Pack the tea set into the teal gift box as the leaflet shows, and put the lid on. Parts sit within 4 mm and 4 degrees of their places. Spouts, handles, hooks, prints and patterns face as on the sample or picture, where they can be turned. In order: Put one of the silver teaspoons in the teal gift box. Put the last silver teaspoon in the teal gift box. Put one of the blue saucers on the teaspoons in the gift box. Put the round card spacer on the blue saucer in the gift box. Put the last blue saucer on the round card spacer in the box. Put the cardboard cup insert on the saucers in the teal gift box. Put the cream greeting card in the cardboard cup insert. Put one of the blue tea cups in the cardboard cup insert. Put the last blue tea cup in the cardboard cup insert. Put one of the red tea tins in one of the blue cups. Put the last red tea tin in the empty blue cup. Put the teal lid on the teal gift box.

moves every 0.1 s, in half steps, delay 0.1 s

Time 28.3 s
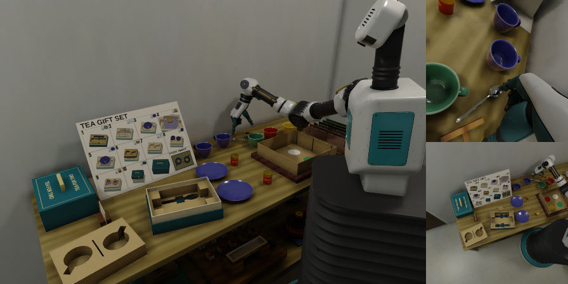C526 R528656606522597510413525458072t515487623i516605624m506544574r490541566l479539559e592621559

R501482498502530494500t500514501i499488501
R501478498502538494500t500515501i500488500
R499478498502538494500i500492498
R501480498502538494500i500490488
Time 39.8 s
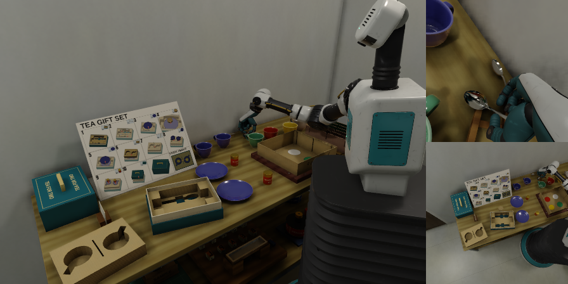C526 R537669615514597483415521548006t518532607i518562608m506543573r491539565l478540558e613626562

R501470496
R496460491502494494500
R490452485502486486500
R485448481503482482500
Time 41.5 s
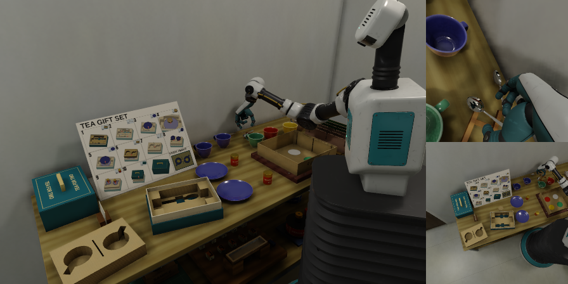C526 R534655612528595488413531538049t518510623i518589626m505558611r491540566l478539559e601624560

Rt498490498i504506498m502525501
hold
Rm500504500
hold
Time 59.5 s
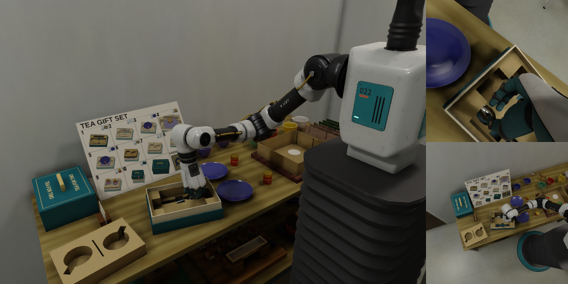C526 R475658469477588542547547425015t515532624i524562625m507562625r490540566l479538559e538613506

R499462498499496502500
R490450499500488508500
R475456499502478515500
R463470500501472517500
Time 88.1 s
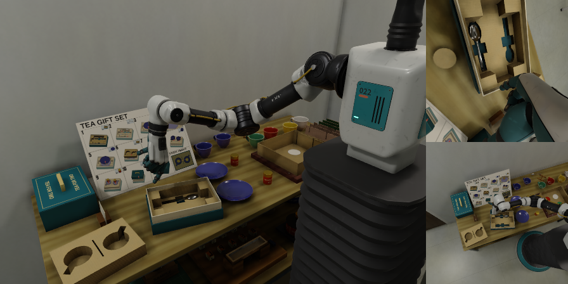C526 R436632469434572521550563441071t515488623i515606623m506543574r490540566l478539559e522603499

R488464499492538493500
R488464499491538495500
R488464499491538495500
R488464499491538495500
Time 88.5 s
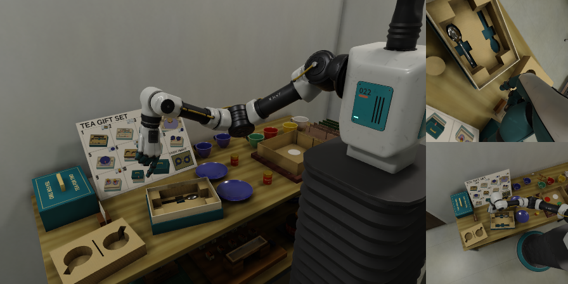C526 R433626469445577533535557425071t515488623i515606623m506543574r490540566l478539559e518601493

R487466501491538495500
R487464501490538497500
R487464501490538497500
R487464501490538499500
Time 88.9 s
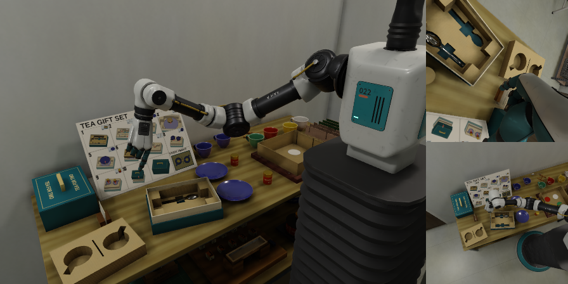C526 R430619470458581541515550415071t515488623i515606623m506543574r490540566l478539559e513598489

R487464501490538499500
R487464501490538499500
R487464501489538501500
R487466501489538501500
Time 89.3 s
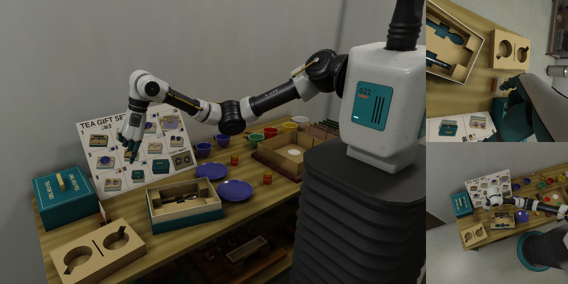C526 R428613470471585544492544410071t515488623i515606623m506543574r490540566l478539559e510595485

R487468502491534502500
R493478502493522502500
R500488500
hold
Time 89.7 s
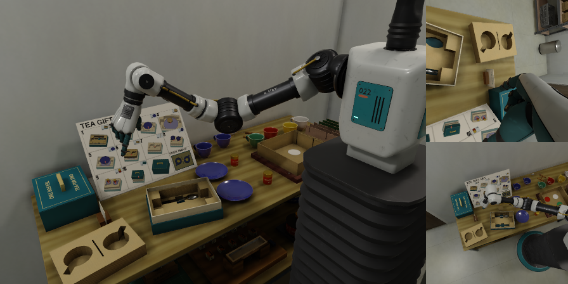C526 R425608471480588544471538412071t515488623i515606623m506543574r490540566l478539559e507592483

R502496499502500501500
hold
hold
hold
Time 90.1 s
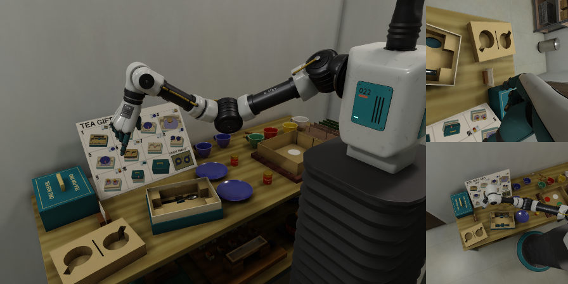C526 R425608471480587544470538412071t515488623i515606623m506543574r490540566l478539559e507592482

hold
hold
R506496500
hold
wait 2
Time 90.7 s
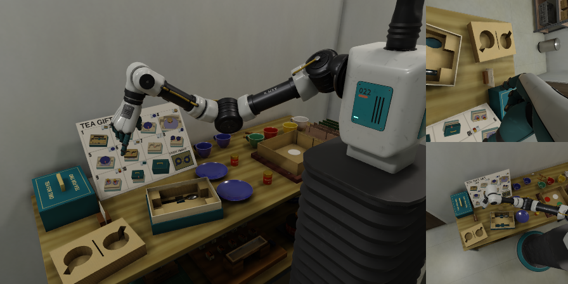C526 R425608470480587545470538412071t515488623i515606623m506543574r490540566l478539559e508592483

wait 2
B500500498
B498499489
B495497474
B492496458
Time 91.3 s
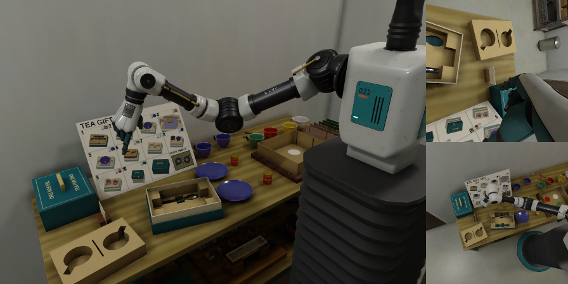C526 R426608474481587545468538413071t515488623i515606623m506543574r490540566l478539559e508592484

B490495445
B488494436
B487494431
B488494431
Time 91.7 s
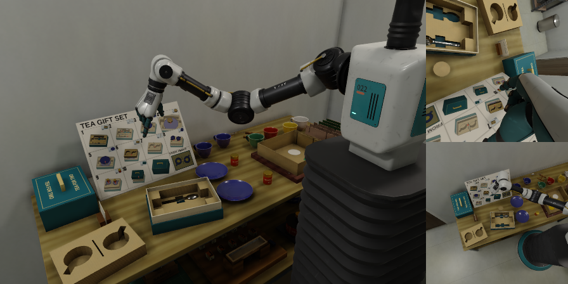C526 R439608510489587547454538420071t515488623i515606623m506543574r490540566l478539559e520592503

B489494434
B490495443
B491496454
B494497469
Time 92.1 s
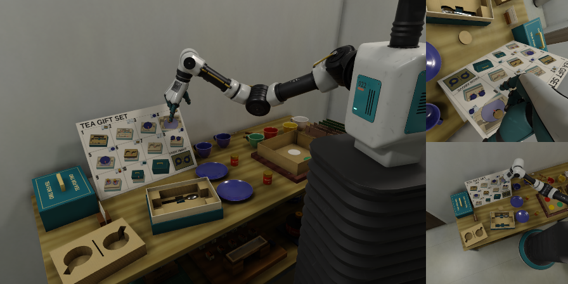C526 R460608544498587548440538430071t515488623i515606623m506543574r490540566l478539559e539592523

B497498485
B499499491
B498497482
B496495465
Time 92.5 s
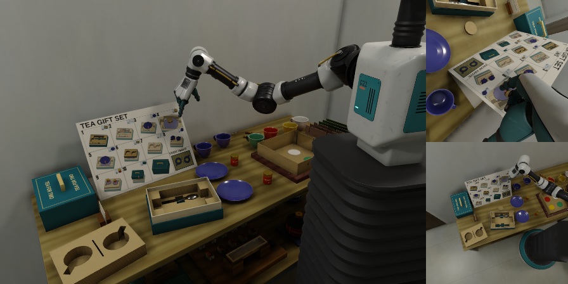C526 R467608553501587549436538433071t515488623i515606623m506543574r490540566l478539559e546592529

B494492451
B492490439
B491489432
B491490430
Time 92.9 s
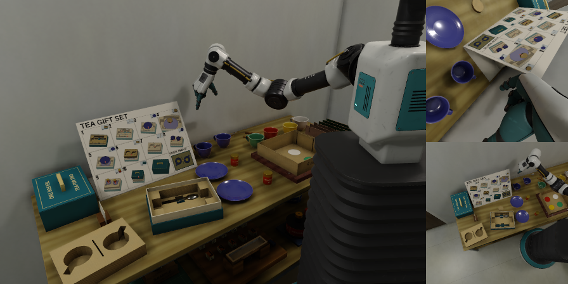C526 R488608579509587548427538444071t515488623i515606623m506543574r490540566l478539559e561592542

B491490432
B492491440
B493492449
B495494461
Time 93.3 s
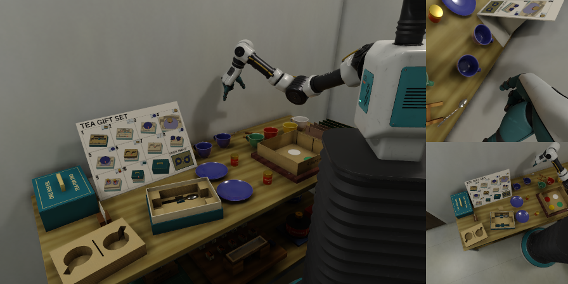C526 R521608605517587545417538459071t515488623i515606623m506543574r490540566l478539559e585592555

B497496477
hold
hold
hold
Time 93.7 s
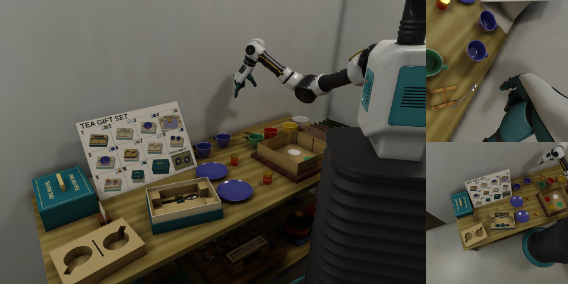C526 R532608612520587544415538464071t515488623i515606623m506543574r490540566l478539559e595592559

hold
hold
hold
hold
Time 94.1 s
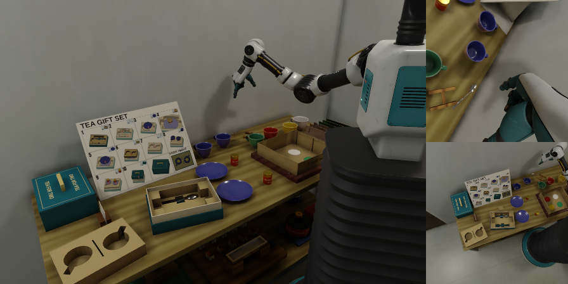C526 R531608612520587544415538464071t515488623i515606623m506543574r490540566l478539559e595592559

R501496496
R499500496
R501512496e499514502
R501528496e501532504
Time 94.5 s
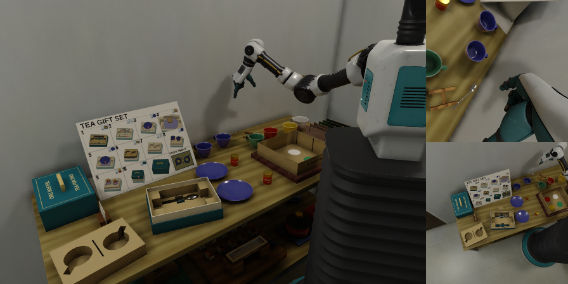C526 R531608612520587544415538464071t515488623i515606623m506543574r490540566l478539559e595592559

R503546497e503548505
R502552499e505550506
R502548499500500500500e505548506
R503542497e502546507
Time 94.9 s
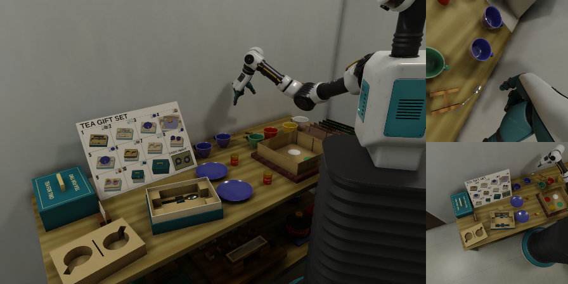C526 R531619612520587544415538464071t515488623i515606623m506543574r490540566l478539559e596601559

R501538496e502546507
R501540496e502546507
R501538498e502544509
R502538499e504544509
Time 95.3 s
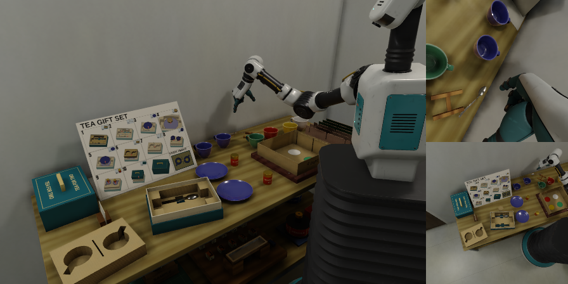C526 R531628612520587544415538464071t515488623i515606623m506543574r490540566l478539559e596611560

R502534499e505542510
R503524497e503538511
Re502524509
hold
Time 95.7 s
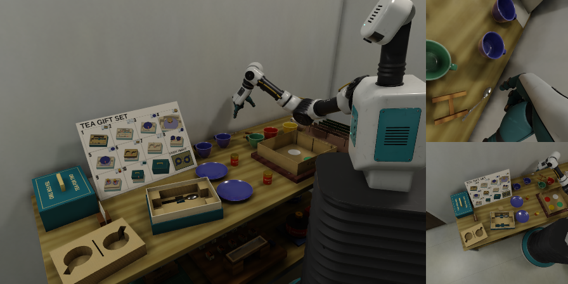C526 R531635612520587544415538464071t515488623i515606623m506543574r490540566l478539559e597620562

hold
hold
hold
hold
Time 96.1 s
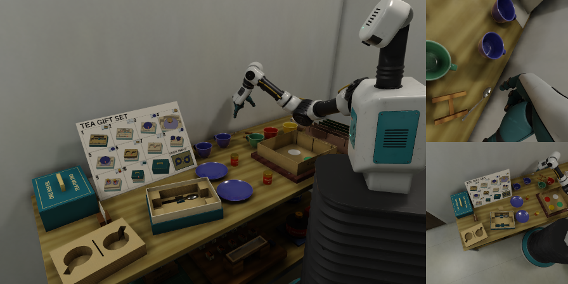C526 R531634612520587544415538464071t515488623i515606623m506543574r490540566l478539559e597621563

hold
hold
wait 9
R499518504499514504500
R497540510498528508500
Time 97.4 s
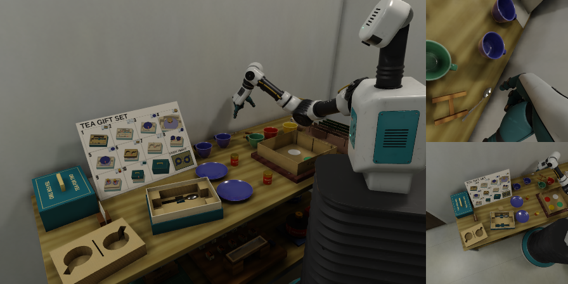C526 R531635612520587544415538464071t515488623i515606623m506543574r490540566l478539559e597621563

R497552512495534509500
R499552512497536512500
R499552512497536512500
R497552512499536510500
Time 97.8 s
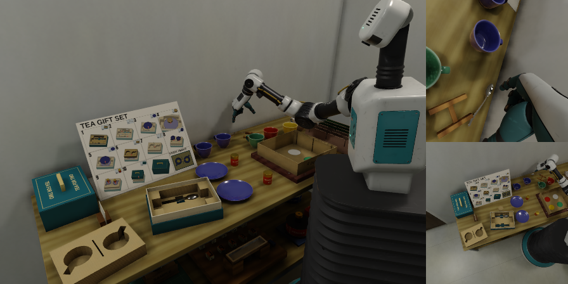C526 R530645614524590537407532482071t515488623i515606623m506543574r490540566l478539559e600624562

R497548512499534510500
R498546508500530508500
R501526504500518506500
R500508500
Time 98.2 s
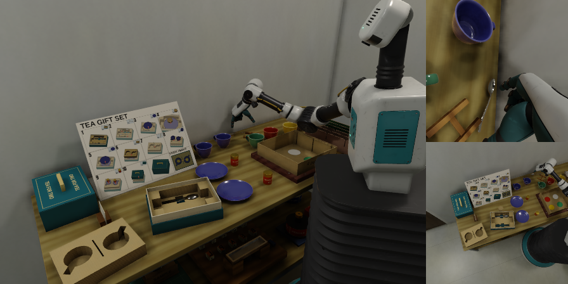C526 R529655617526592530403525505071t515488623i515606623m506543574r490540566l478539559e602628559

hold
hold
hold
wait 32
R501508496500502500500
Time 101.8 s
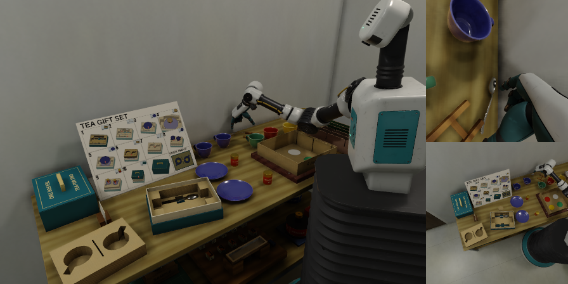C526 R529657617525592529403524507071t515488623i515606623m506543574r490540566l478539559e602629559

R501520496
R499526496
R501522496
R501518496
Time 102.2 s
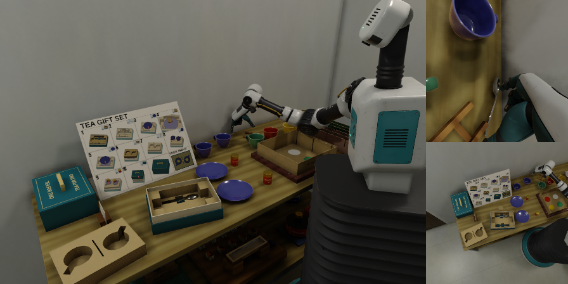C526 R529661617526592529403524508071t515488623i515606623m506543574r490540566l478539559e602630558

R501512498
R501508498
R501506496
R498502493
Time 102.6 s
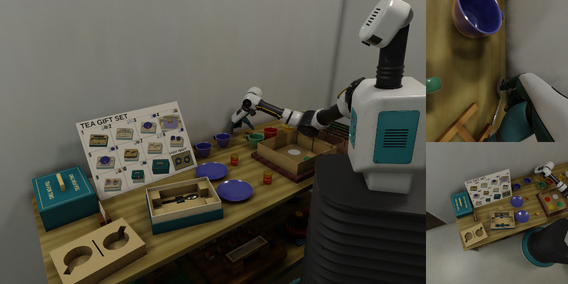C526 R529665617526592529403524508071t515488623i515606623m506543574r490540566l478539559e602632557

R495498490
R491498487
R489498482i501500501
R488496478
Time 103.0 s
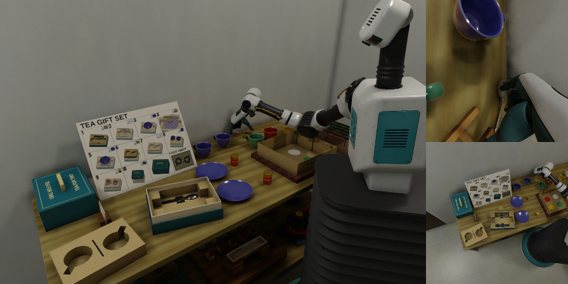C526 R527665615525592529403524508071t515488623i514606623m506543574r490540566l478539559e601632556

R489496474i502499501
R490496470i502500500
R492498469
R496496470
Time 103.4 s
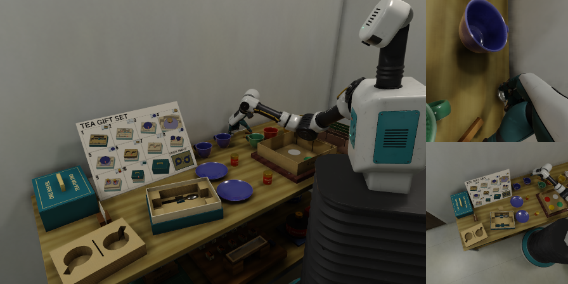C526 R525665610526592529403524508071t515488623i515605624m506543574r490540566l478539559e599634554

R498496472
R500496477i500501500
R501498482
R502496486
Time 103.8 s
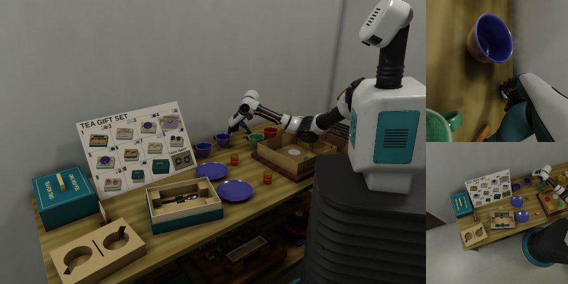C526 R524665605526592529403524508071t515488623i516606624m506543574r490540566l478539559e600637552

R501496488
R503492490
R502490494
R502484499
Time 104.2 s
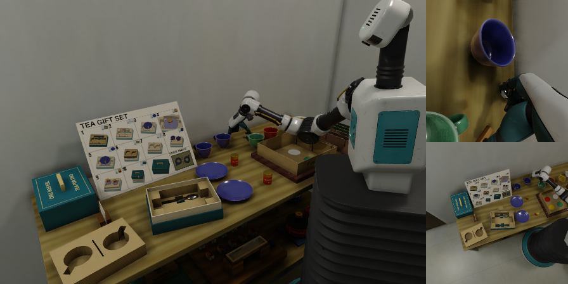C526 R524665603526592529403524508071t515488623i516606624m506543574r490540566l478539559e600637551

R502476499
R504470499
R506466502
R512462503
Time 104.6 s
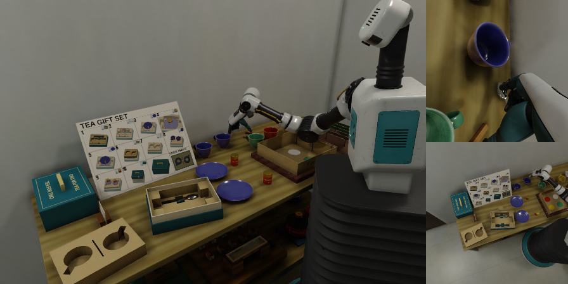C526 R525661603526592529403524508071t515488623i516606624m506543574r490540566l478539559e600636552

R515462504
R513474504
R508488500
hold
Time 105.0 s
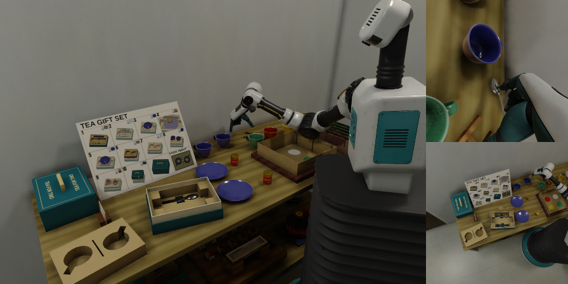C526 R527655605526592529403524508071t515488623i516606624m506543574r490540566l478539559e602634555

hold
hold
hold
R497500512506514502500
R493504525510528503500
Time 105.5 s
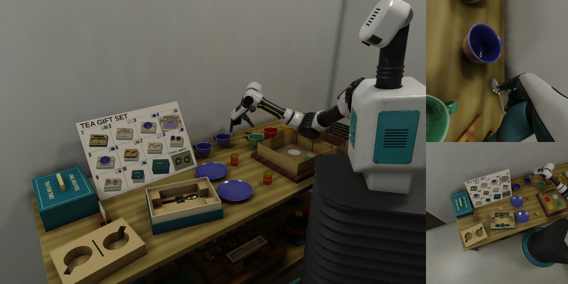C526 R527655605526592529403524509071t515488623i516606624m506543574r490540566l478539559e602634556

R491512533512534501500
R492516533512532501500
R495522526510526501500
R497522518508520500500
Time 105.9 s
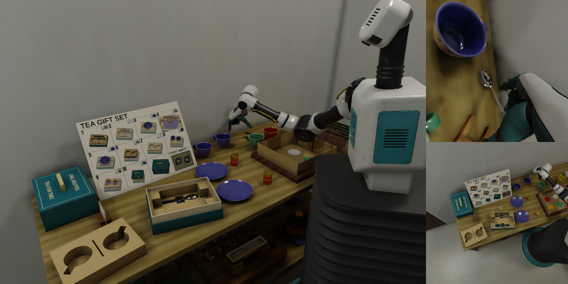C526 R525659612531590529408522532071t515488623i516606624m506543574r490540566l478539559e596635552

R497522510504512499500
R499520504504506501500
R502516501502502501500
R502512499
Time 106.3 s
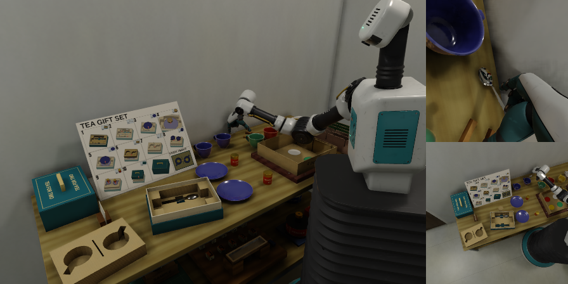C526 R525664614534590529411520540071t515488623i516606624m506543574r490540566l478539559e593636549

R503504497
R506500493
R511496491
R512496489
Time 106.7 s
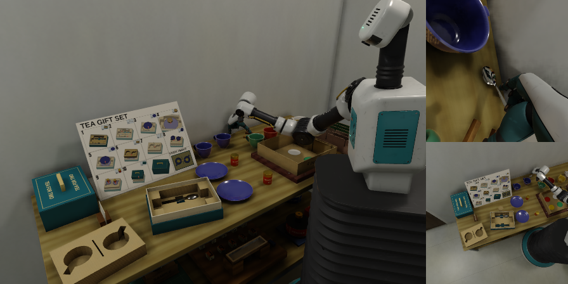C526 R525666614534589529411521540071t515488623i516606624m506543574r490540566l478539559e594637548

R513496489
R512496489
R512494489
R512496489
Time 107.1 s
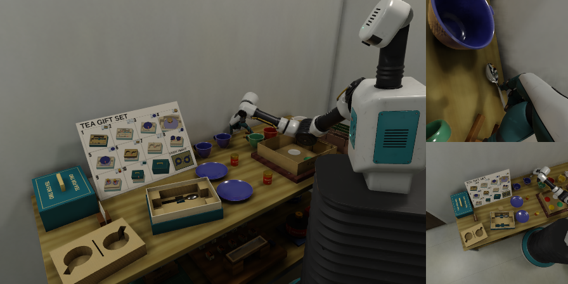C526 R528665612534589529411520540071t515488623i516606624m506543574r490540566l478539559e598638549

R513496489
R513496489
R513496489
R512496489
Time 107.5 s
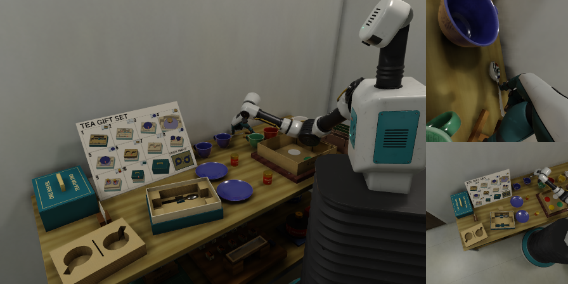C526 R530665610534589529411521540071t515488623i516606624m506543574r490540566l478539559e601639549

R509496490
R506496493
R503492497
R500484500
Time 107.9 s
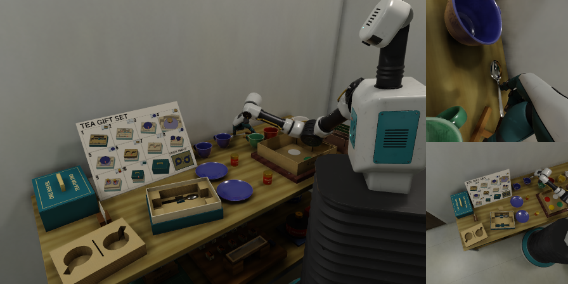C526 R531665609534589529411521540071t515488623i516606624m506543574r490540566l478539559e603640550

R500472500
R501460498
R501454496
R502454499
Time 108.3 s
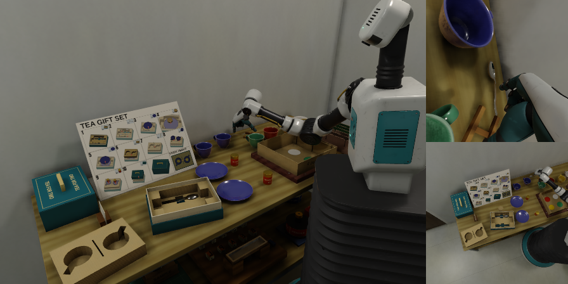C526 R531660609534589529411520540071t515488623i516606624m506543574r490540566l478539559e603639551

R502468499
hold
hold
hold
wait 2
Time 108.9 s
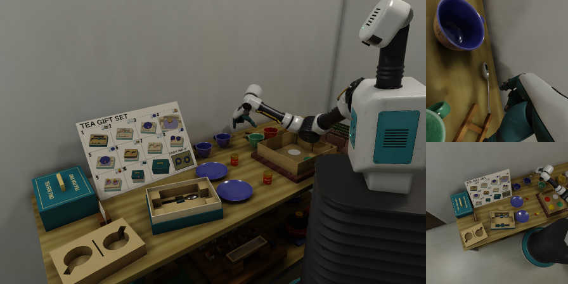C526 R531655609534589529411521540071t515488623i516606624m506543574r490540566l478539559e602637552

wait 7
R498494499499506504500t500515501i499488502
R496494501496510505500t500516501
R493494502496512507500t500513497i499488500
R493496502496514507500t500509492i500489492
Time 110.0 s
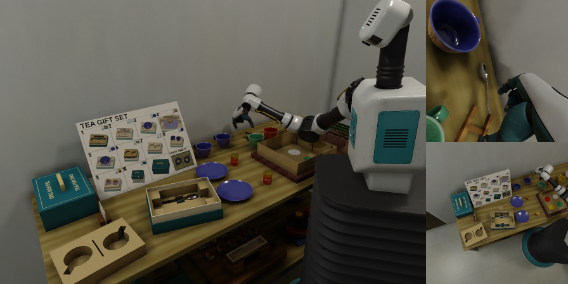C526 R531655609533591526412519544051t515502624i515594626m506543574r490540566l478539559e601636552

R493498504496514507500t501511484i500489487
R493498504496512507500t501509486i501489484
R493498502496512507500t501511491i502490490
R493498502496512507500t501511496i502490495
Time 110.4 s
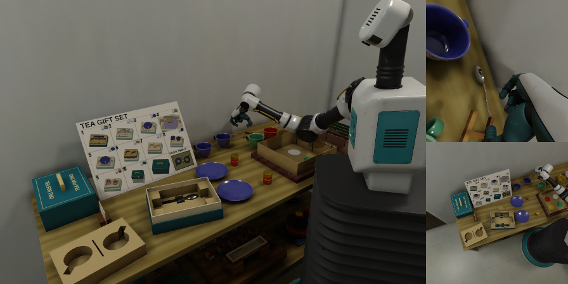C526 R529656610530593520416516551030t516515609i516578610m506543574r490540566l478539559e599636552

R493500502496512507500t501510499i501491499
R495500503496512507500t501509499i501488500
R495500503496512507500i500495500
R495500503497512510500t500504500i500495500
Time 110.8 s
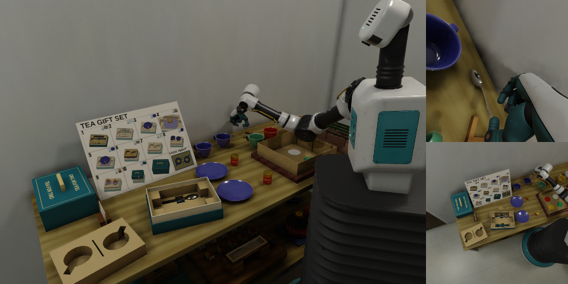C526 R527657611527595515420514558011t517528606i517565608m506543574r490540566l478539559e598635552

R493500502497512510500t499499500i500499499
R495500503498512508500t500497499i501494498m500500499r500500499l501500499
R495498503498512508500t500502500i500498500m500501500r499500500l501500500
R493500502498512508500
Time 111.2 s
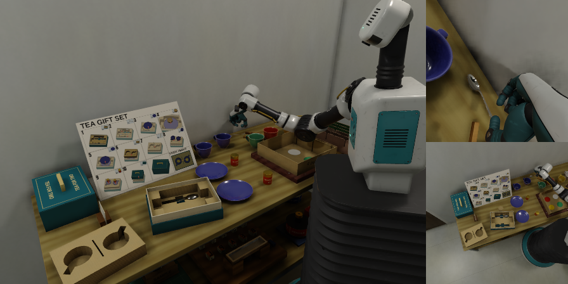C526 R525658612523597510424511564009t517528606i518561607m507543574r490540566l479539559e597635552

R493500502497512510500l500500501
R493500502495512509500t500501499i500498499l500499500
R495500503496512507500t501504498i501494498m500500497r501500497l500500498
R496500501498512508500t501500500i500499500m499500500r501500500l501500500
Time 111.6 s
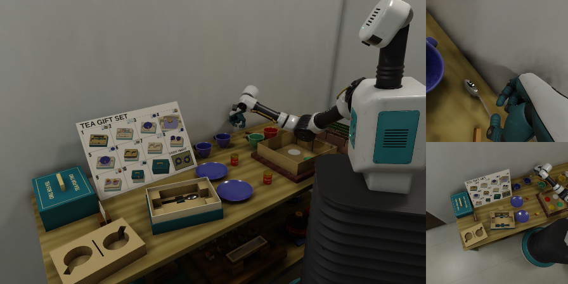C526 R524658613518598506429509570005t517532606i518560607m507544574r490540566l479539559e597635552

R494500500500512508500t500500501i499502501m500500501l500500501
R494500500499512510500m500500502
R495500503497512510500
R497502503498512508500i500501500
